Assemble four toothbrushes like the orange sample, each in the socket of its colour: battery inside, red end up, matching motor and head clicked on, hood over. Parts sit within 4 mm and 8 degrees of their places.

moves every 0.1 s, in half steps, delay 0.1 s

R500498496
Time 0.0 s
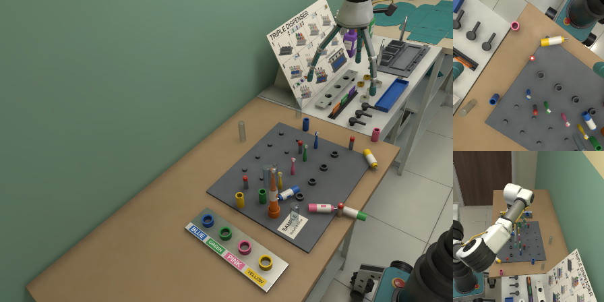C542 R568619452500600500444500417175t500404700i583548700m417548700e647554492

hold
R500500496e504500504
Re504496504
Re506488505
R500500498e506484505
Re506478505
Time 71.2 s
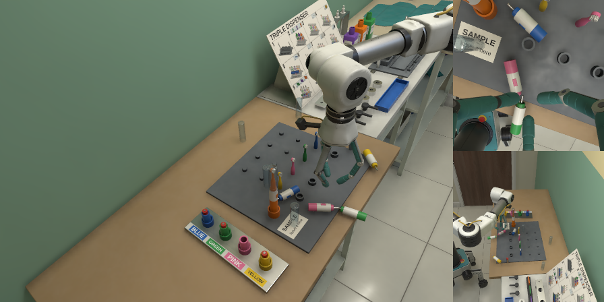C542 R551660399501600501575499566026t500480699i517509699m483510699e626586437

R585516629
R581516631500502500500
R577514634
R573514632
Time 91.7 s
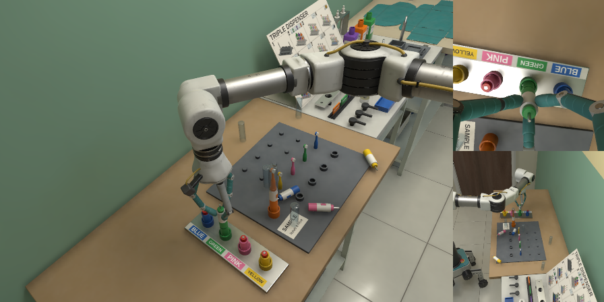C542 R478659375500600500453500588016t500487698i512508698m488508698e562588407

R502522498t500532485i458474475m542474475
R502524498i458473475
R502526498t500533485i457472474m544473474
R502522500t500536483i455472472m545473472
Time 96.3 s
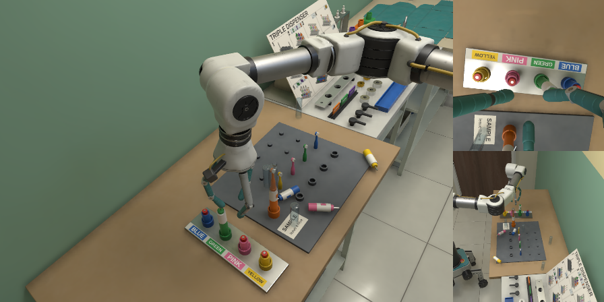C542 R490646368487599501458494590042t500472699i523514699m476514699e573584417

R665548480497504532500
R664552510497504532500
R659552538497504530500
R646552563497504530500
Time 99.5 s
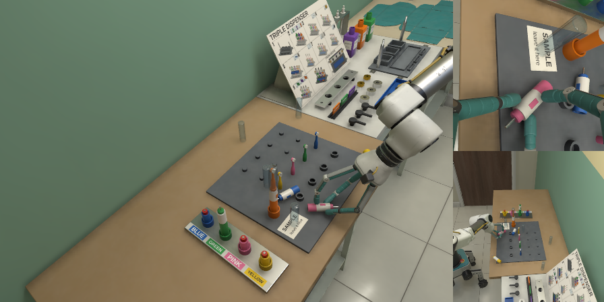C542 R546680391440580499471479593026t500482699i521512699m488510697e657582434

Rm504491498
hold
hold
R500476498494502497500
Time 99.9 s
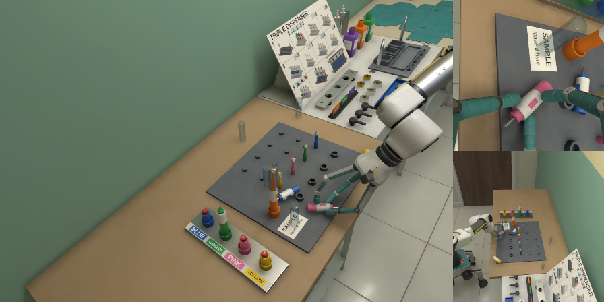C542 R546680391439580499471479593026t500482700i521512699m487510698e657582434

R498454496485508492500
R493424489469516487500
R487408473456522479500
R477408449446528474500
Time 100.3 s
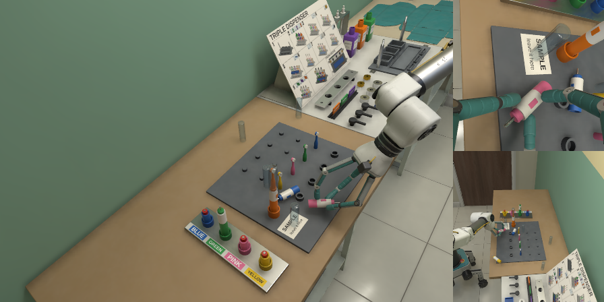C542 R546672390443582494475490596026t500482700i521512699m487509698e659580434

R467418426443530470500
R457438407441534468500
R448454400441534464500
R436462401444534460500
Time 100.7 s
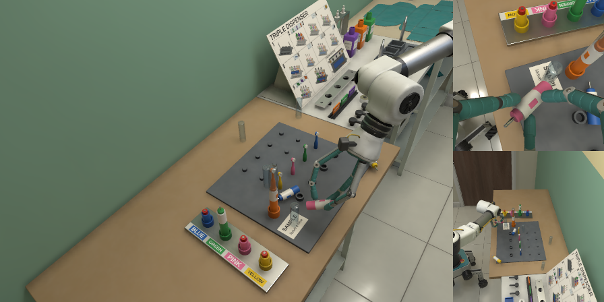C542 R541660377455586476494524597026t500482700i521513699m487509698e652582435

R423464410446534458500e370532511
R409464425448534457500
R397466441450534455500
R387466462450532453500
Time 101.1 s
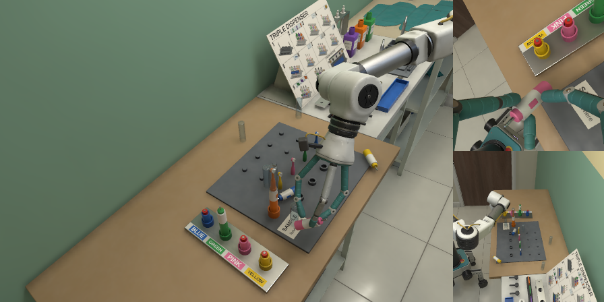C542 R529654362470585456522550583026t500482700i521513699m487509698e631588437

R381466482453532451500
R379468504455532449500
R381472520457530447500
R384482535459530446500e378522456
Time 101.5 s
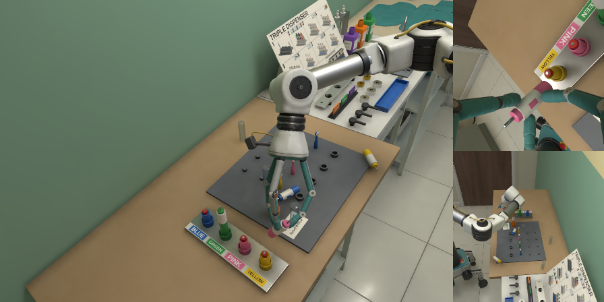C542 R510649358485577438552559562026t500482700i521513699m487510698e608593434

R391496541463526446500e379524446
R412518539469524451500
R435536532474520457500
R462548518481514466500
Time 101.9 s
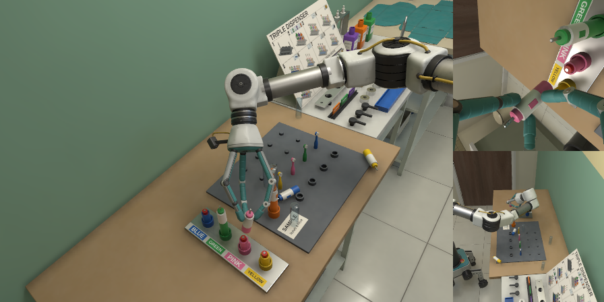C542 R494649364498565424577550541026t500482700i521513699m487510698e587598425

R481544510486510475500
R494530501491506485500
hold
R502502498
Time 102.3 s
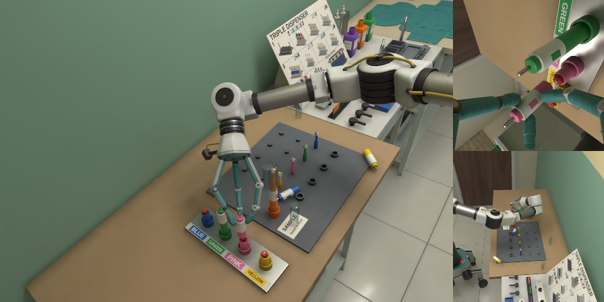C542 R490655366502559419585541532026t500482700i521513699m487510698e578603419

hold
hold
R504508496508500501500
R507518495514500499500
R507526495
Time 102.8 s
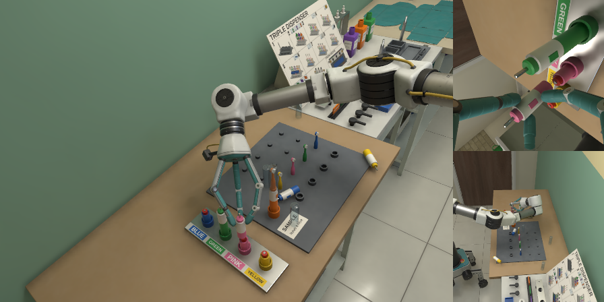C542 R490656366502559419586541532026t500482700i521513699m487510698e578604419

R504526496508500499500
R502518498
hold
hold
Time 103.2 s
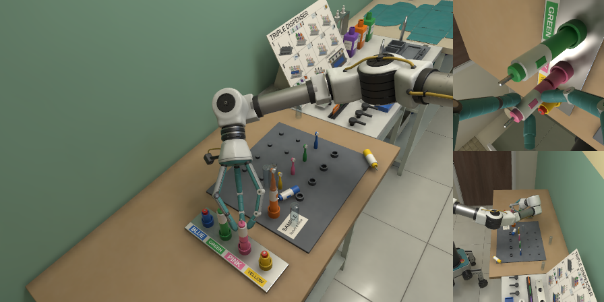C542 R491661366502564423586538534026t500482700i521513699m487510698e579604419

R502498496
hold
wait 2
R502498496500502498500t500503499m503496499
Rt500501500m501500500
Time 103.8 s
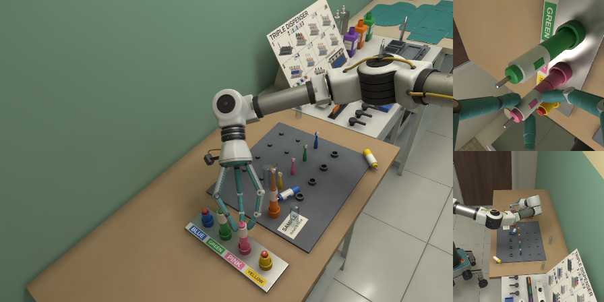C542 R491661366502564423586538534027t500482700i521513699m487509698e579604419

R502498496500504498500t500499500i501501500m499500500
R502498496502502498500t500498500i502501500m498501500
R500496496510500501500t500498500i503502500
R501492494520498502500t500497500i503502500m498501500
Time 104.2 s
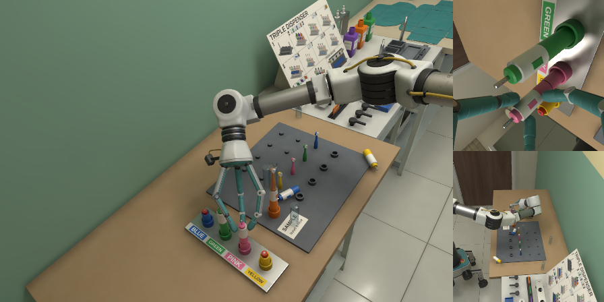C542 R491661366502564423587537533031t500480700i523513699m485511698e579604419

R501488488538498504500t500495500m496502500
R502484482552498503500t500495500i501500500m495502501
R502482480564498502500i498499500m495501501
R502482478568500501500i497498500
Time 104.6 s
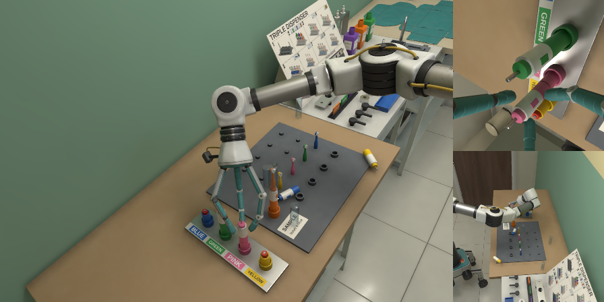C542 R491661365502579439586530542039t500475700i525515699m480513699e579598420

R500484478570500501500
R502486478570500503500i499499500
R500488480564500502500e453428465
R500490482556500502500m499500500
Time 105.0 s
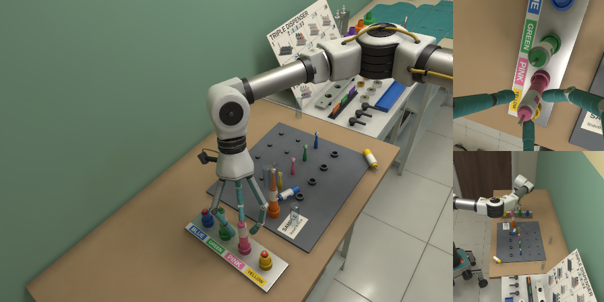C542 R491660364501596474585513550038t500474700i522513699m478513699e573585418

R501492486544500500500
R501494488532500501500
R503494492520500500500
hold
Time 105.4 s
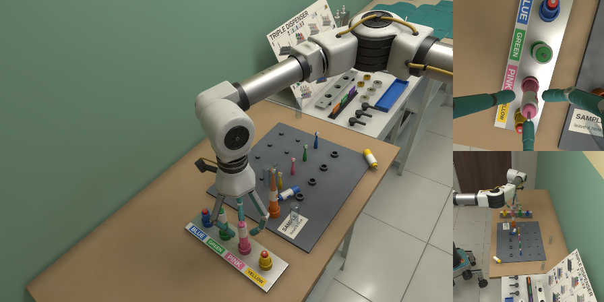C542 R490659364500600498585501552039t500474700i522513699m478513699e567576412

hold
hold
R502498500500502500500t500504499i498499500m502499500
R504498500500504500500t500509499i493496500m507496500
Rt500512500i490494500m510495500
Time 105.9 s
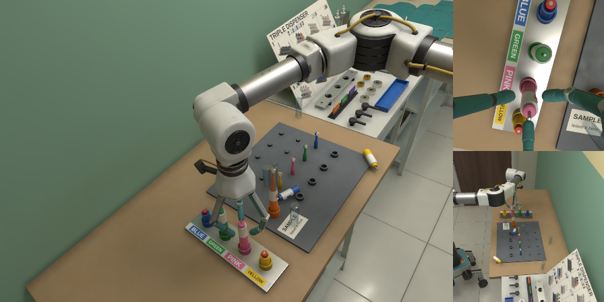C542 R490659364500600501586500552038t500475700i522513699m478513699e565575411

Rt500503499i496497499m504498499
Rt500516495i479488492m520488492
Rt500507498i492496497m507496497
Rt500520494i476487490m523487491
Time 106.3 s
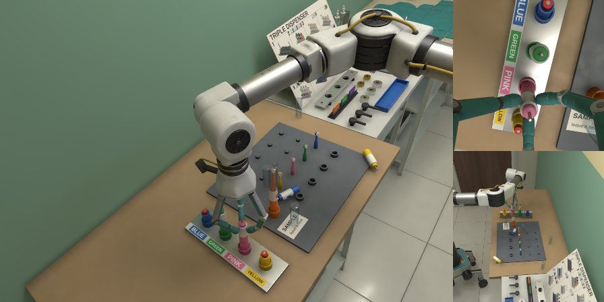C542 R491659364500600500586500550018t500485698i514507698m486508698e566575411

R502500498t500533485i459476477m540477478
R502510496t500539480i452471469m548472470
R500522496t500536482i453472471m546473472
R500528496t500534484i454473472
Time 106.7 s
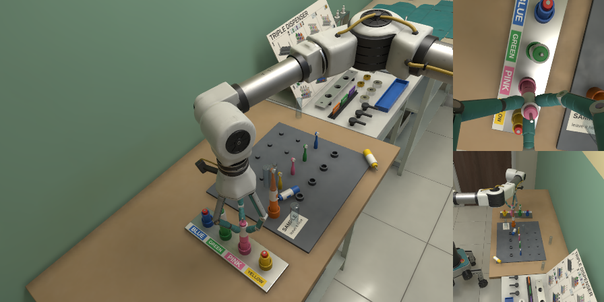C542 R491660364500600500586500550015t500489697i513508698m487508698e566575411

R502532498t500534484i452472470m547472471
R502532500t500536482
hold
R504520502t500537482i451472470m548472471
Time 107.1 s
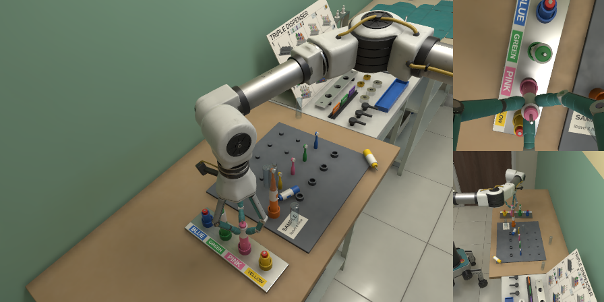C542 R490661363499600500586500550014t500489697i513508698m488508697e565576410

R504510500
R504502500
R502498500
R504496500
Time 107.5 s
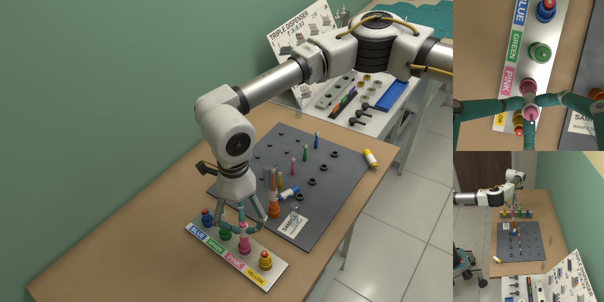C542 R491660364500600501586500550014t500489697i513508698m487508698e565576410

hold
hold
Ri451471469m548471470
hold
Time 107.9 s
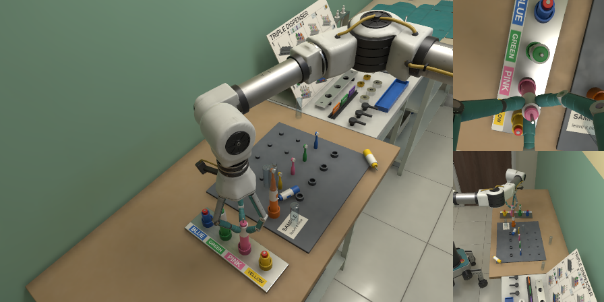C542 R491660364500600501586500550015t500489697i513508698m487508698e565576411

hold
R500500496500498500500t500519492i473484488m527484488
R500500496500496500500t500501500i500500501m500500501
Rt500499500i501500500m499500500
Rt500499500i501501500m499501500
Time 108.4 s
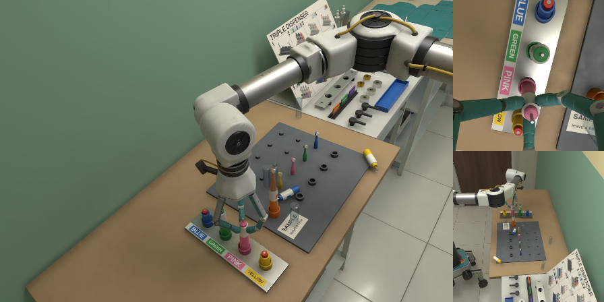C542 R491660364500600500586500551016t500488697i513508699m487508698e565576411

R502500498t500499499i501500499m499501499
Rt500498500i501501500m499501500
Rt500489501i508504500m492504500
Rt500488502i508504501m492504501
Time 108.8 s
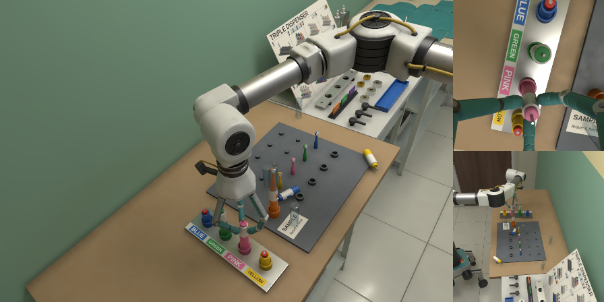C542 R491660364500600500585500552021t500486697i516510698m484510698e565576411

Rm494503501
R500492496
R500470496t500498501
R502442498
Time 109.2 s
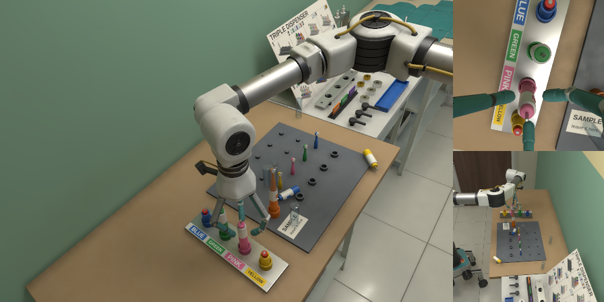C542 R491660364500600500585500552040t500474699i523513699m477514699e565576411

R510410499504498502500
R524392502510498503500
R563404512516496504500e540442524
R604434525520496502500e564452543
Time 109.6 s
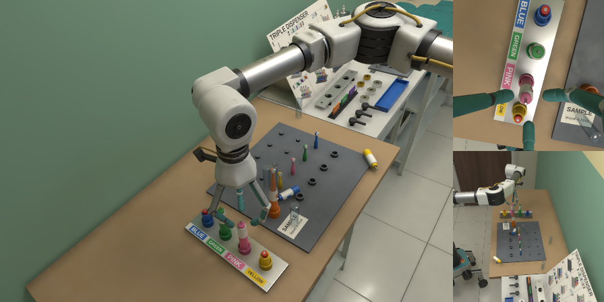C542 R492648364499600502585500552042t500472699i523513699m477514699e567570411

R635478538522494502500e585474559
R648512545522494502500e594494564
R650534551522494500500e596508562
R647544555522496500500e599516558
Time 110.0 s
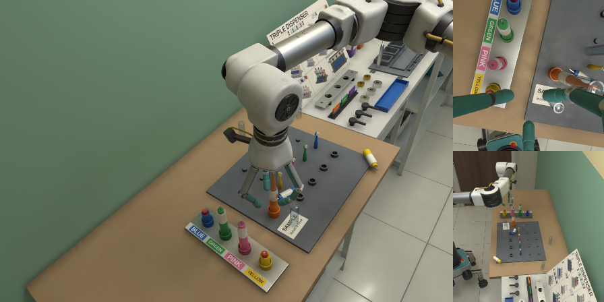C542 R510642371497599514584495555042t500472699i523513699m477514699e579564420

R645546561522496500500e601520552
R642546567522496500500e608524549
R639546572524496500500
R637546576524496500500
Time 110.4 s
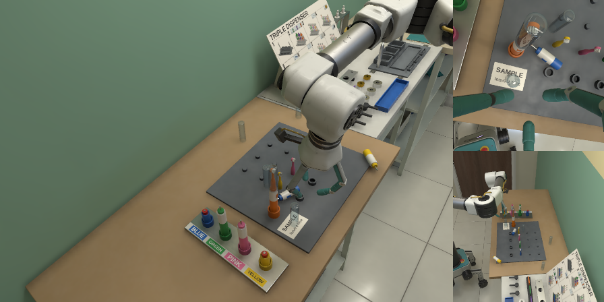C542 R534649382495596526582489556042t500472699i523513699m477514699e596567429

R632546582524496500500
R628546585522494500500
R624546591522494500500
R621546597524496500500
